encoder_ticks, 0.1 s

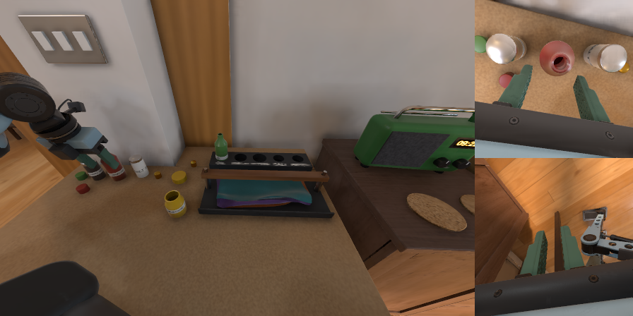R joints 141 111 -82 144 -76 105 -56, 268 -429 62, 1 0 -100, -100 -1 -1, 20. L joints 141 96 -86 117 87 -94 40, 428 519 79, 24 8 -97, 33 -94 0, 56. Torso joints 221. Base. Head 22 38. Camera 251 32 371, 73 29 -62, 37 -93 0
3648,3308,1120,3686,1182,3241,1415,20,3650,3138,1065,3381,3035,980,2504,56,221,0,0,2048,2297,2480

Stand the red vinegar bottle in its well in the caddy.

3648,3308,1120,3686,1182,3241,1415,20,3631,3121,1052,3353,3021,1010,2493,56,221,0,0,2048,2297,2480
